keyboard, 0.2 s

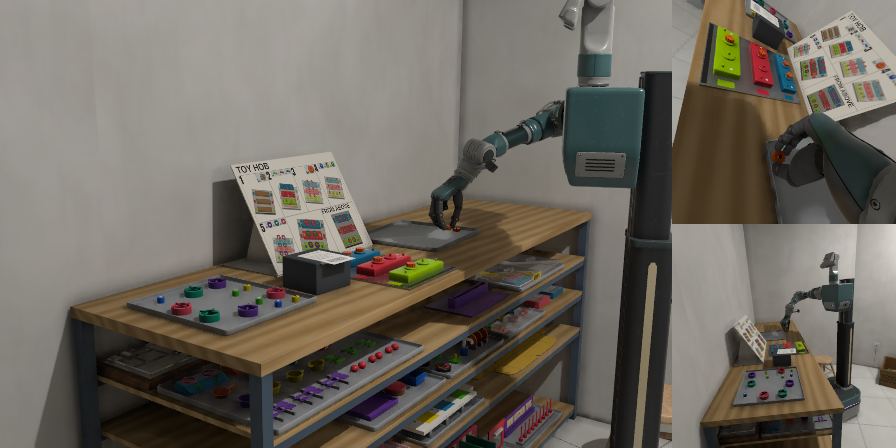R 311 408 2036, 1 100 0, -95 1 -32, 15, tips 15 31 125, 24 61 126, 6 61 126, -10 42 58, -22 41 52. Base. Camera 484, 0 20 98, 100 0 0

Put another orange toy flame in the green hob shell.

> a16 s44 e2 x15
